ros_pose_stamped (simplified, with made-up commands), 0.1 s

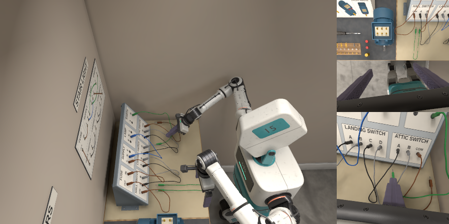R 430 -476 905, 63 -7 -77, -11 -99 0, 0. L 366 74 1229, 0 0 -100, 0 -100 0, 128. Base. Camera 580 608 2427, -9 -64 -76, -99 17 -2
right_pose: {position: {x: 0.4297, y: -0.4756, z: 0.9053}, orientation: {x: 0.940, y: -0.054, z: 0.338, w: 0.017}}
right_gripper: {position: 0.0000}
left_pose: {position: {x: 0.3655, y: 0.0744, z: 1.2290}, orientation: {x: 1.000, y: 0.001, z: 0.000, w: 0.000}}
left_gripper: {position: 0.1280}
base: {forward: 0.0000, left: 0.0000, turn_left: 0.000}

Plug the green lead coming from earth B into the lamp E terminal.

right_pose: {position: {x: 0.4304, y: -0.4751, z: 0.9019}, orientation: {x: 0.939, y: -0.050, z: 0.339, w: 0.016}}
left_pose: {position: {x: 0.3654, y: 0.0744, z: 1.2290}, orientation: {x: 1.000, y: 0.001, z: 0.000, w: 0.000}}
base: {forward: 0.0001, left: -0.0001, turn_left: 0.000}
